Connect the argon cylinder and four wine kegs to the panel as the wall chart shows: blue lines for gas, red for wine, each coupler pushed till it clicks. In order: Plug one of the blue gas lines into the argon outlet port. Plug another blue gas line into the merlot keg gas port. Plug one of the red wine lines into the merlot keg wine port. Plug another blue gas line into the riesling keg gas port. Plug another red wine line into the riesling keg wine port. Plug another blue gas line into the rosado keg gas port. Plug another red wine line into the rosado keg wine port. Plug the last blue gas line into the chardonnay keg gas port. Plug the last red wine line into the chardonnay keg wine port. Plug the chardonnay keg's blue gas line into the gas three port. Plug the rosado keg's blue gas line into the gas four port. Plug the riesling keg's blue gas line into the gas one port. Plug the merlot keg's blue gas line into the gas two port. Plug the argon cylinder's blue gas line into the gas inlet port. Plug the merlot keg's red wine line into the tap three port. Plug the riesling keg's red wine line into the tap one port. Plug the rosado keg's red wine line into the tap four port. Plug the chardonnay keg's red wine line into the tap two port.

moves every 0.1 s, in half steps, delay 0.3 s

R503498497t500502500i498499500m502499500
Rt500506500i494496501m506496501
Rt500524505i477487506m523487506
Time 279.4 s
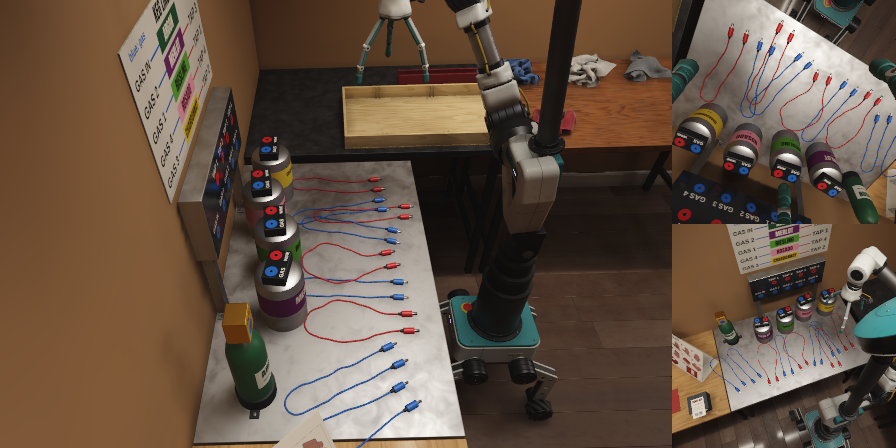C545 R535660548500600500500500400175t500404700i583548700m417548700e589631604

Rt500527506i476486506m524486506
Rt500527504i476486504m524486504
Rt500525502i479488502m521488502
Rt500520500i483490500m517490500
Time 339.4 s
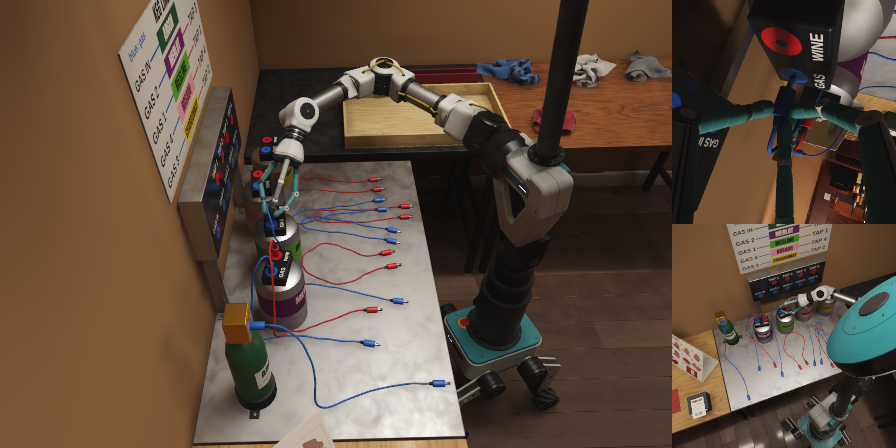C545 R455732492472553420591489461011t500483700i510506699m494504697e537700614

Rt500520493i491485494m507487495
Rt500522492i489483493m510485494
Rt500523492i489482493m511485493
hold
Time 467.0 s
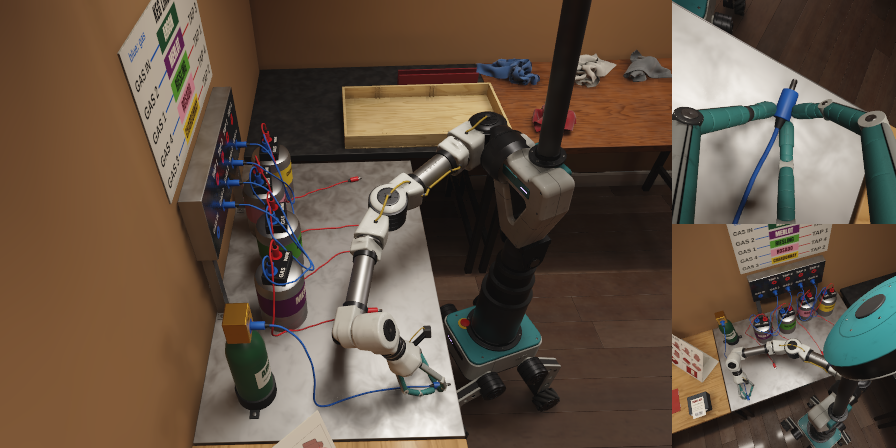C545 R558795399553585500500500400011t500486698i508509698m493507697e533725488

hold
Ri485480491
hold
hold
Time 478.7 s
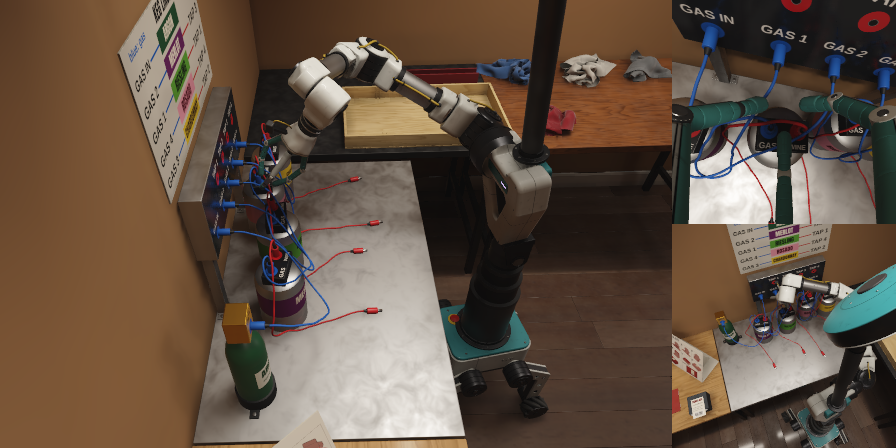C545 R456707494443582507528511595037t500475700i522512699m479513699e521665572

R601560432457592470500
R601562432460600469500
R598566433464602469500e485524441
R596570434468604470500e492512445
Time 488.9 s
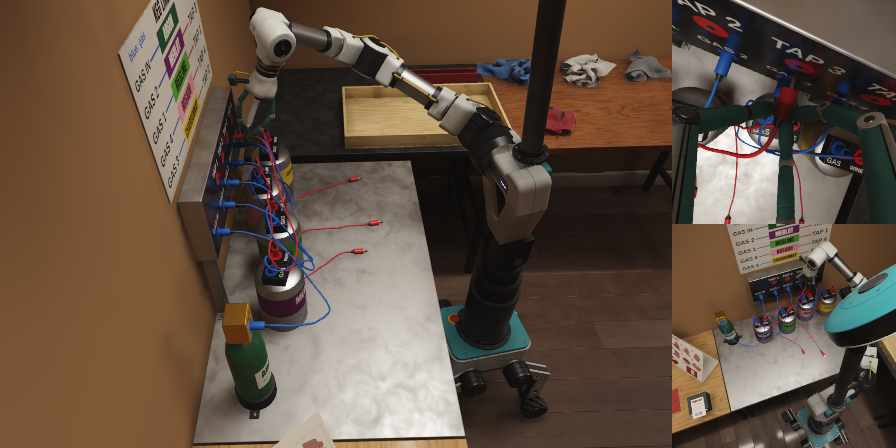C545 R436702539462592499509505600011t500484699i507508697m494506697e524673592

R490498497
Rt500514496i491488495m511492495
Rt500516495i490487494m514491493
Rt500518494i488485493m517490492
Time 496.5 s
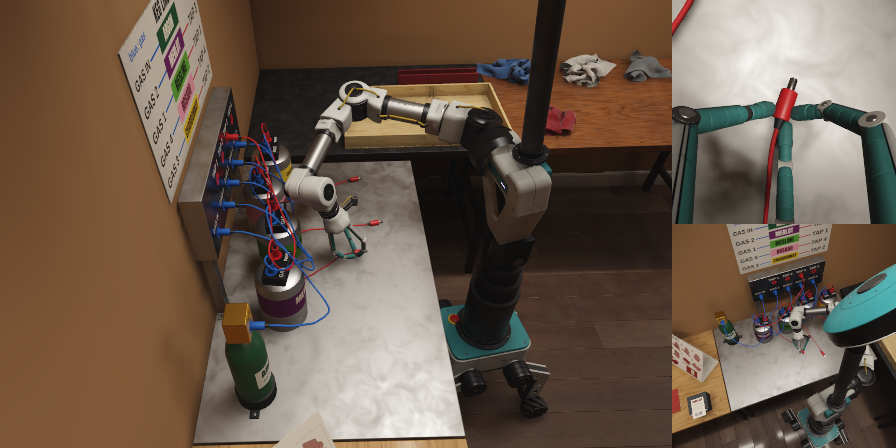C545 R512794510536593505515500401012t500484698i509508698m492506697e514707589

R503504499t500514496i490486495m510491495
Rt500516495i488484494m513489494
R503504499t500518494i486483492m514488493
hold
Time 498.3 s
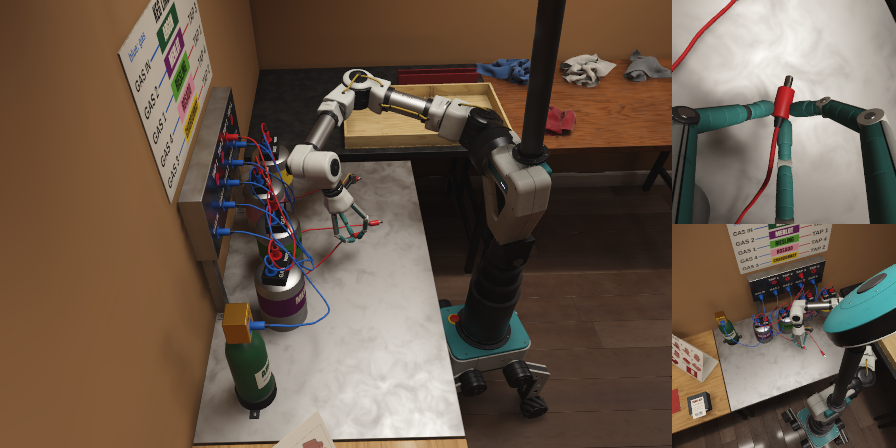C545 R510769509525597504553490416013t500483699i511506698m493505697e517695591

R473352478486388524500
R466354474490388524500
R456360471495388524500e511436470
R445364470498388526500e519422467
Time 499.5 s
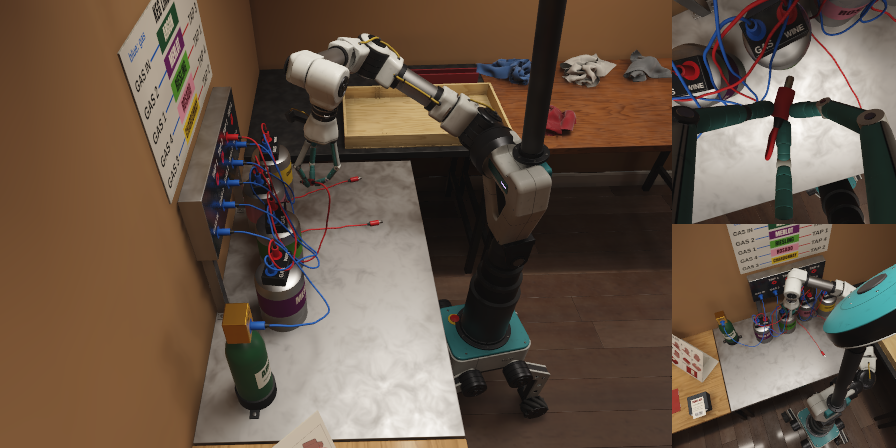C545 R479707497479598501564513576012t500483698i509506698m493505697e523664576

R359486487518442518500
R373496490512466513500
R401500493
R433502496
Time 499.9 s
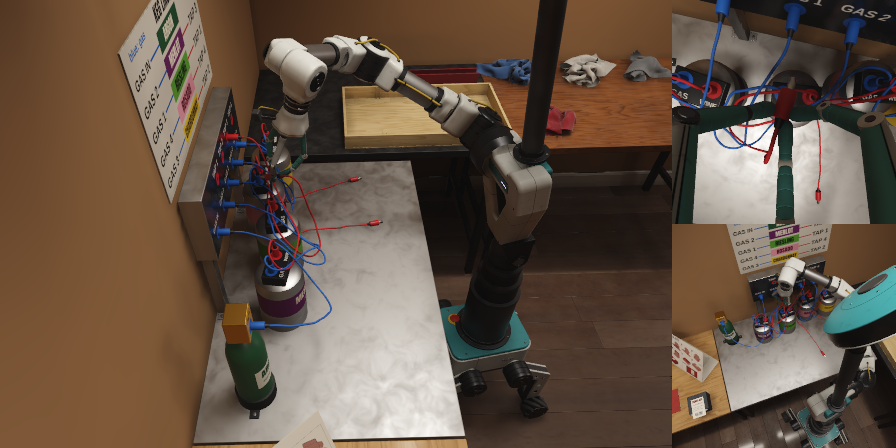C545 R455702495467594499520508598011t500484698i507508697m493506697e521663567

R463500497501498503500
Rt500512497i490490496m510493496
hold
Rt500513496
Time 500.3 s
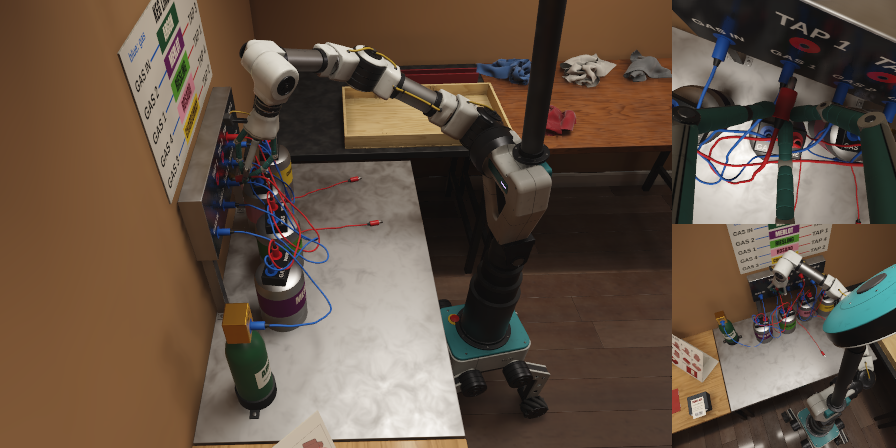C545 R441702494465594500513506599011t500484698i507508697m493506697e519665560

Ri489490495
hold
R501498498
R495498497499500502500
R486498497498502504500
R479496496
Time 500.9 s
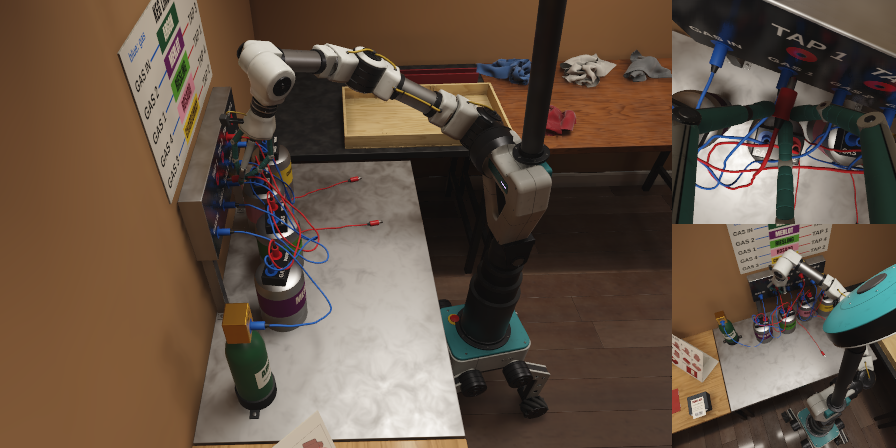C545 R440702494464593500513506599012t500484699i508508698m493506698e519665559

R477496497498502504500
R479496496
R483498498
R485498499
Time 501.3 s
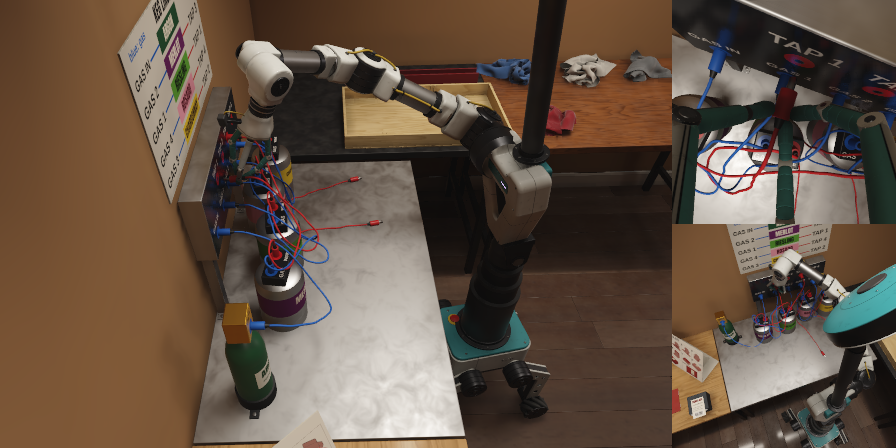C545 R438702494463593499514507599012t500484699i508508698m493506698e519666558

R485498499501500503500
R489498499
R491500500t500515495i489489494m515491493
Rt500516494i487487493m518490491
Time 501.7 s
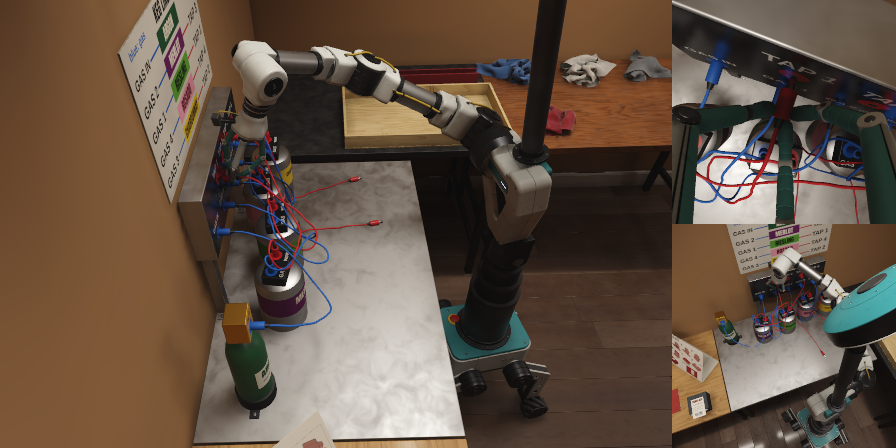C545 R435702494462593499514507599012t500484699i508508698m492506698e519666556

Rt500518494i486485492m521488490
hold
Rm521489491
hold
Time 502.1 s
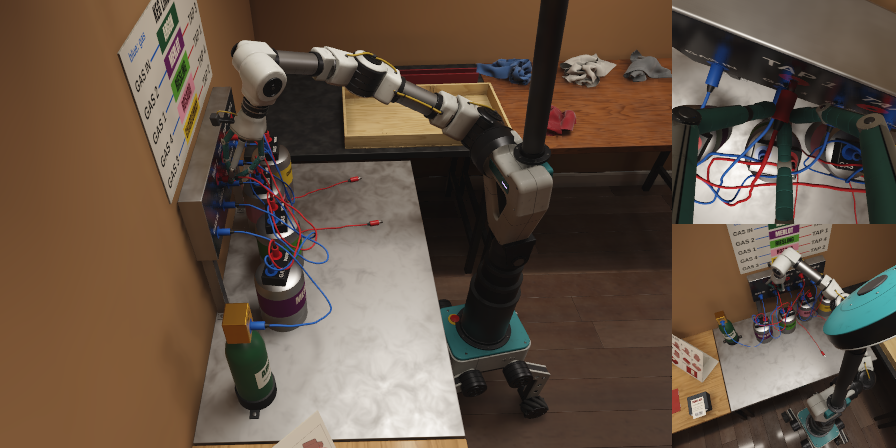C545 R434702493462592499514507599011t500485698i505509697m491506697e519666555

R502500501
R511500501
R515500501
R518498500
Rt500515495i488486494m515491493
Rt500512496i492489495m511493495
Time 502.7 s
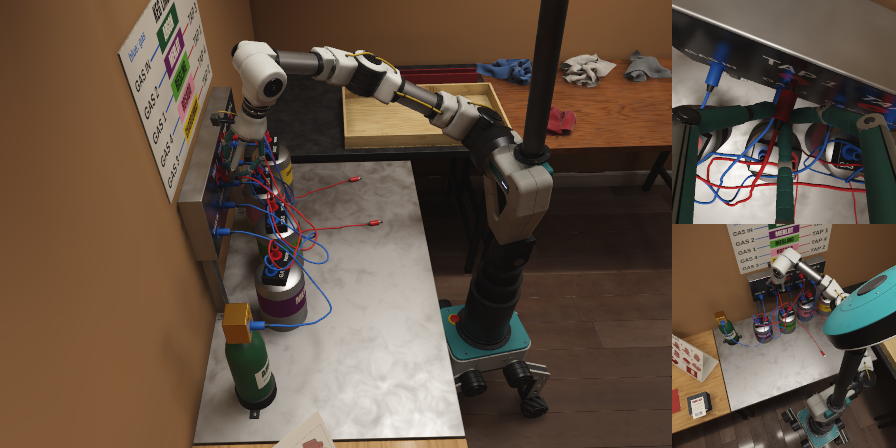C545 R434702493462592499514507599011t500485698i506509697m492506697e519666556

hold
hold
Ri490488495
hold
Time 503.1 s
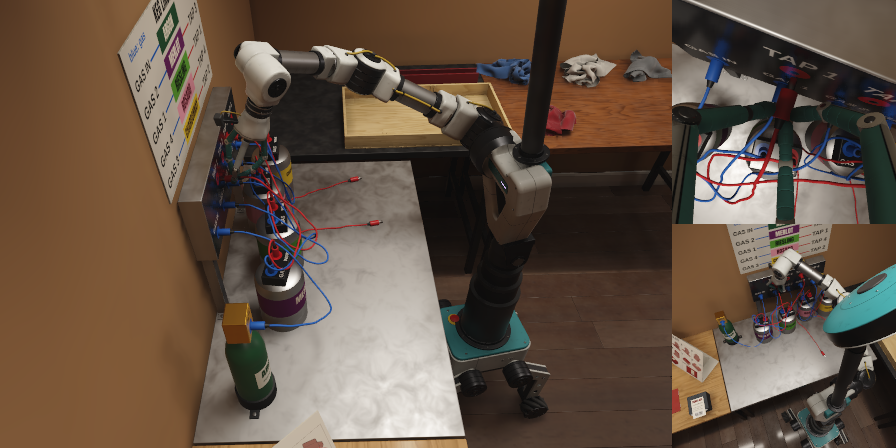C545 R436702494461592499514507599011t500484698i507509698m493506697e519666558

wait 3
R504496496499500506500
R504496496500500513500
R499496497500500513500
R495496497
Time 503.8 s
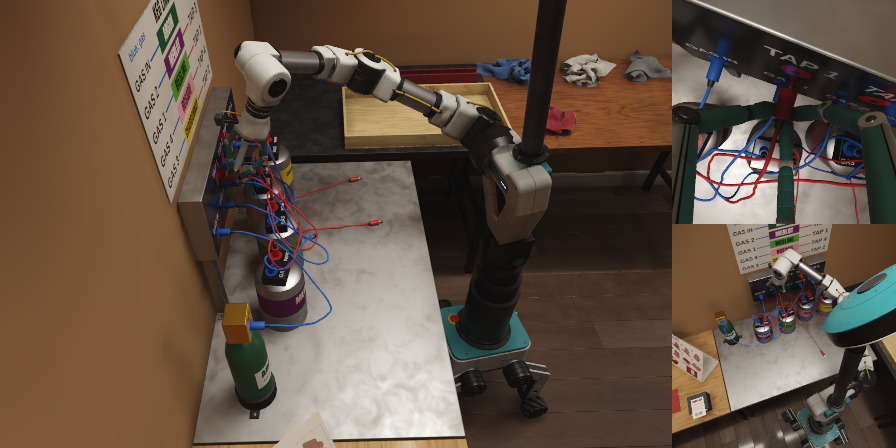C545 R436702494461592499514507599012t500484698i508508697m493507697e519666558

R487498498500500504500
R485500499
R489500499
hold
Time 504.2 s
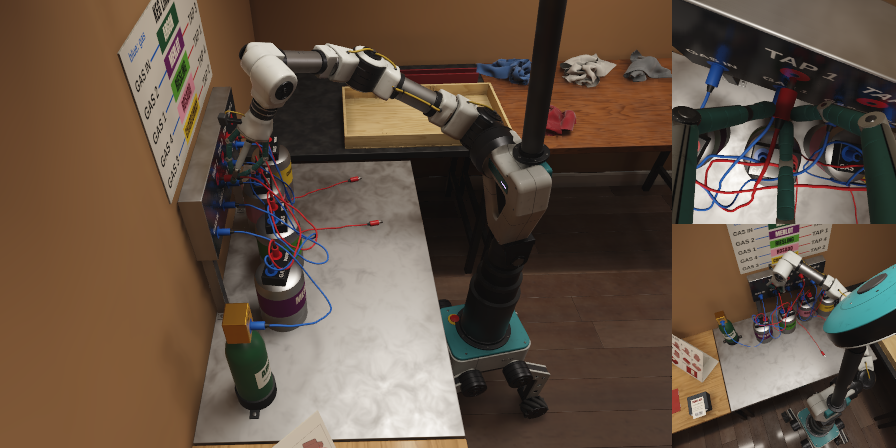C545 R435702493456590499514508599012t500484698i508508697m493507697e519666560

Rt500514496i488488495m514490494
Rt500516495i486487493m516489493
Rt500518494i484485492m519488491
Ri485485492
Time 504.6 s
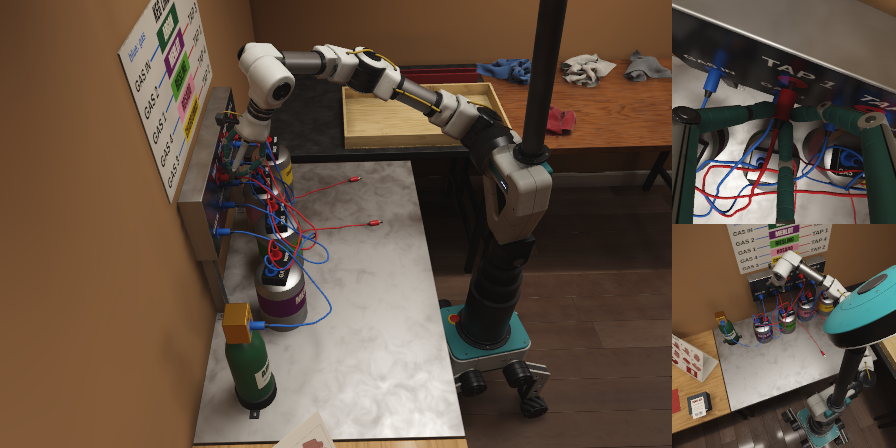C545 R434702493456590499514508599012t500484698i507509697m492507697e519666560

R497498501499502502500t500521492i481483490m523486489
R496500500499502511500t499526490i476480486m529483485
R493502501497502519500t499527489i475479485m529482484
R487504503498502526500m530482484
R480504504497504528500t499527489i477478486
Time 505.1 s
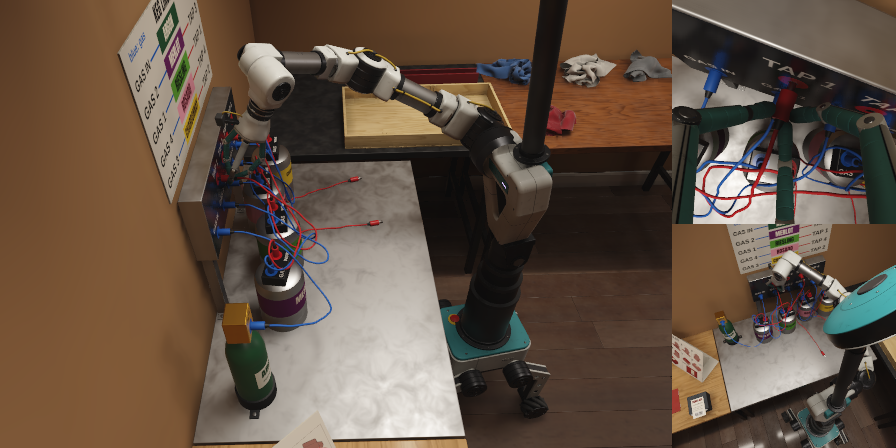C545 R433702493455589499514508599011t500485698i506509697m492506697e519666560

R479504503
R476502504498504513500t499527489i478478486m529483484
R473502504i476479485
R472502506
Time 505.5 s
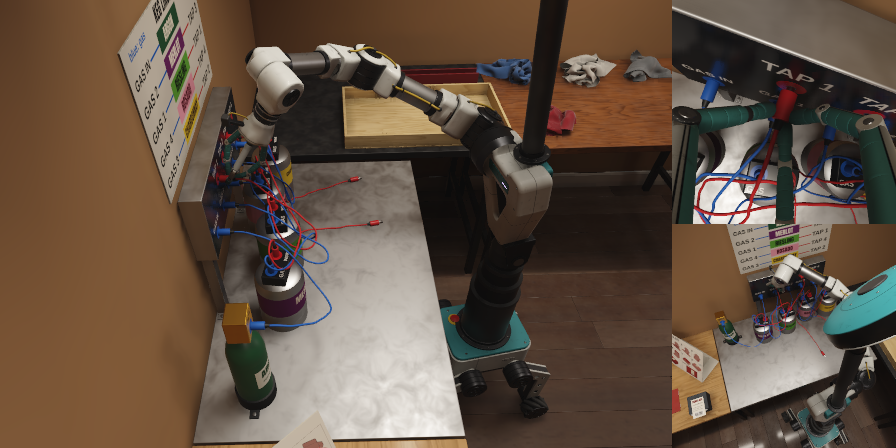C545 R432702493445583498514511598010t500485698i504509697m492506697e519666566

hold
hold
hold
R477494511
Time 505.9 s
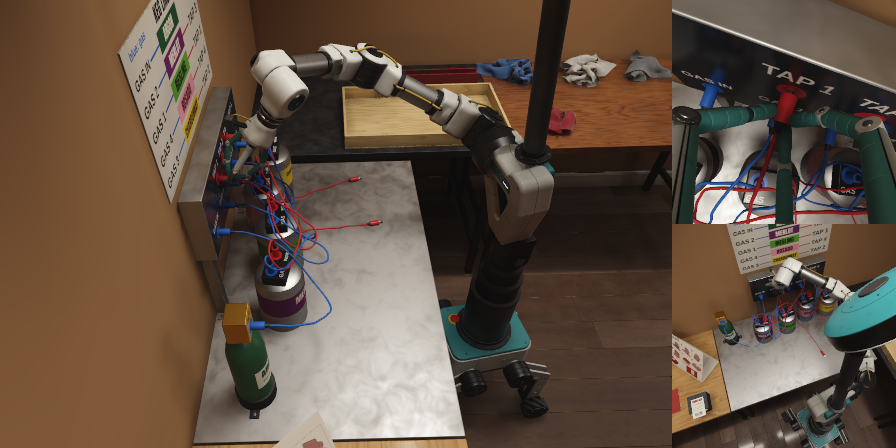C545 R431702493443582498514511598011t500486697i501510696m489507697e519667566

R478490513
R478490513
R478492513
hold
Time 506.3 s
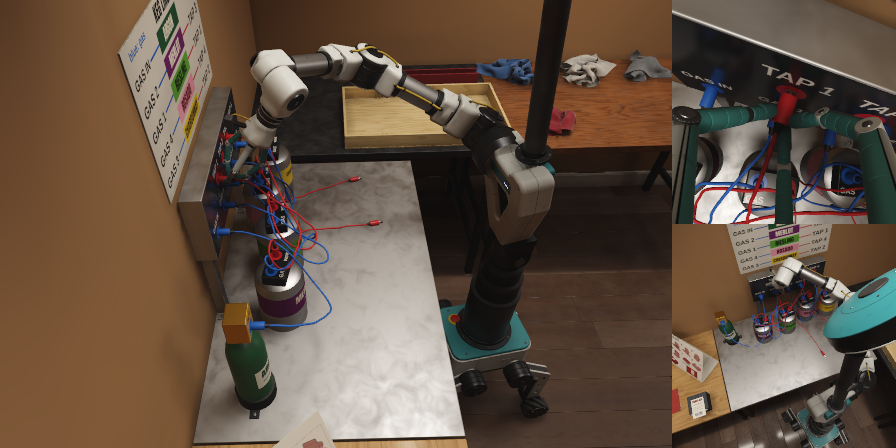C545 R431702493443582498513511598012t500486697i500510696m488506697e519667566

hold
hold
R496496504501502503500t500513496i489489494m517490494
R505498498500500500500t500500501i500500501m500500501
R511498496t500499500i501500500m499500500
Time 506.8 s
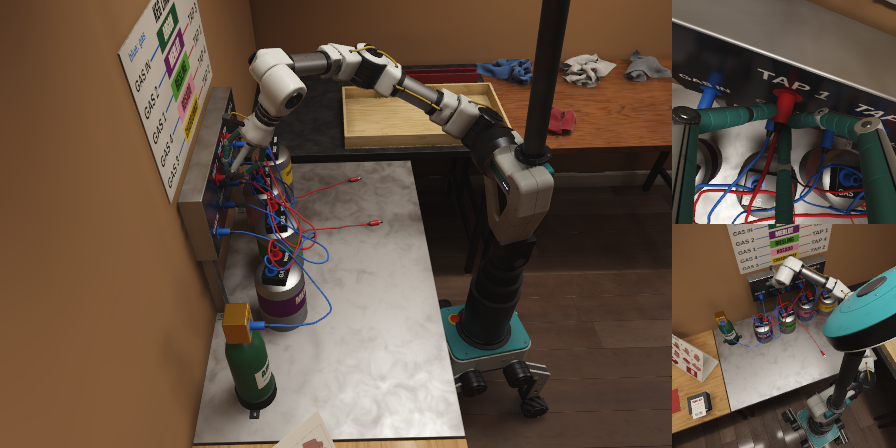C545 R430702493443582498513512598012t500486697i500510696m489507697e519666566

R513496497t500499500i501500500m499501500
R521486497t500499499i502500499m499501499
R536474500500502500500t500499499i502501499m498501499
R566462511498504499500t500492500i513503501m493504501
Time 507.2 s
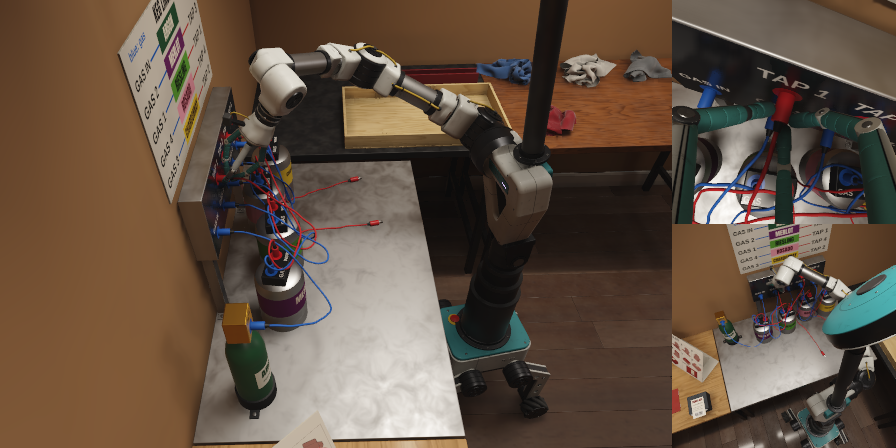C545 R431702494443582498513512598016t500483698i502511697m487507698e520666567

R597460524496510496500t500493502i516503503m493504502e527472549
R621474540487526487500i514501503e529478563
R634496554476546477500m497501501e526488569
R633522560467568468500i503499500e518504567
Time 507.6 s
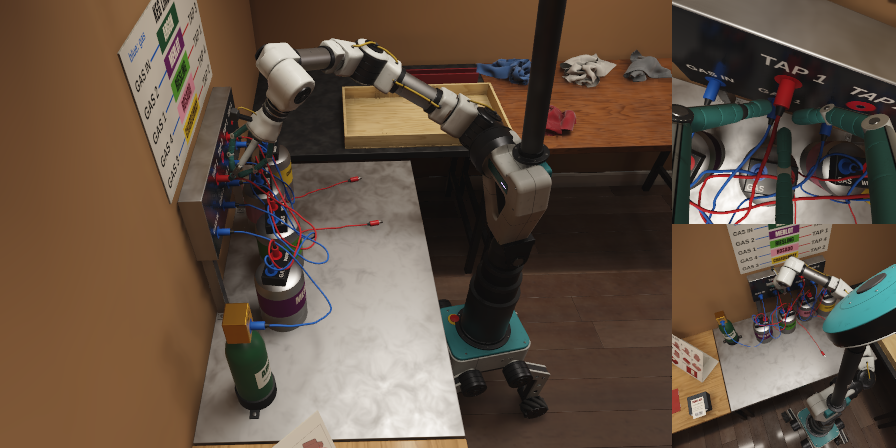C545 R439697495443582498515513598030t500476698i514513698m481511698e522663571

R627540563463582462500t500499500i502499500e512514562
R621556563467590459500e508524560
R614566562470594458500e504532558
R611576560474598458500e503538557
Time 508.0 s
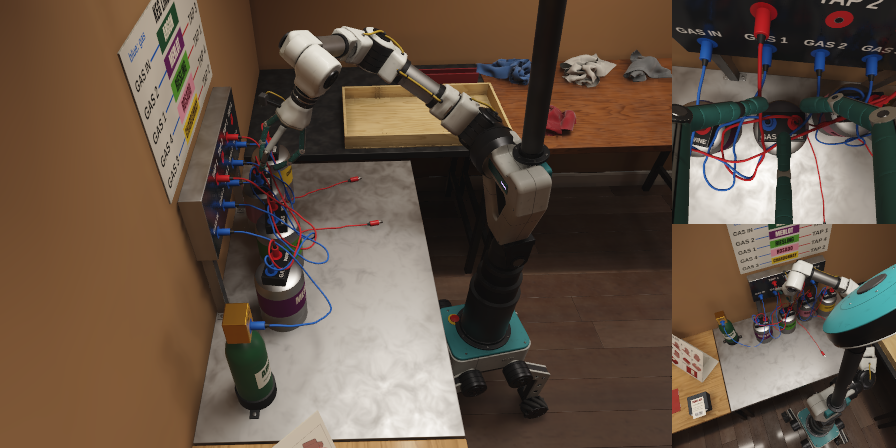C545 R458698503453588500540522589036t500475699i520513699m479512699e526661579

R606582560480600459500e504540558
R602588560487600460500e506542559
R598594558491602460500
R595598556497602461500
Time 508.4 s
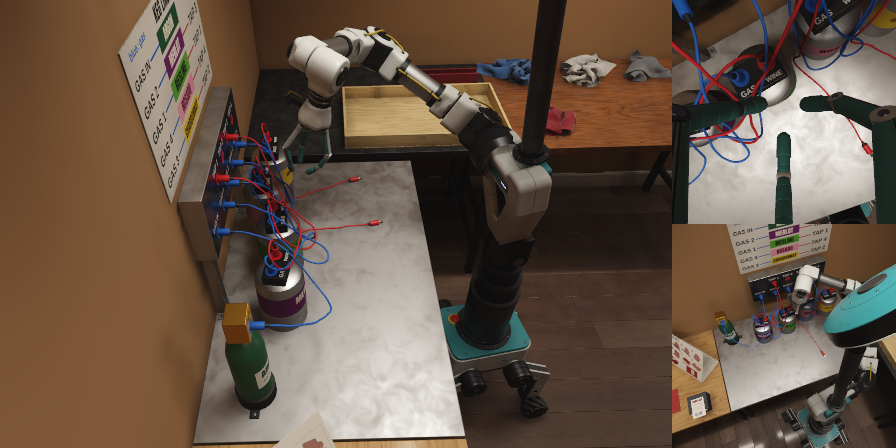C545 R480712514477597503587520546037t500474699i521512699m479512699e527666592

R590602556504602462500
R587608555510602462500
R583612553516602463500
R580616549521602466500e509550545
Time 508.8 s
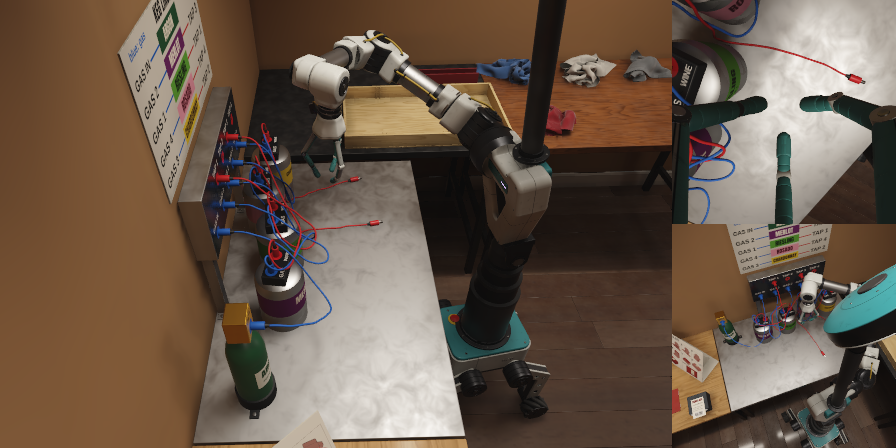C545 R496728524500600505600500491037t500474699i521512699m479512699e529674600

R575620547526600466500
R570624544532598467500
R564630541537596467500
R557638538540590469500
